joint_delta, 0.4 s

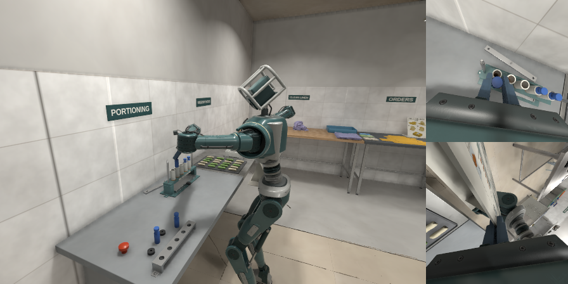R joints 58 121 -87 119 -51 92 -92, 108 -409 188, -40 61 -68, -87 -1 50, 2. L joints 95 45 -93 117 58 -85 -97, 514 182 239, 56 11 -82, 18 -98 -1, 21. Torso joints 423. Base. Camera -157 1169 638, 38 -89 -25, -92 -40 1

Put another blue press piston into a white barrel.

R499499500500500500501498 L493385509397522585373495 B500500500
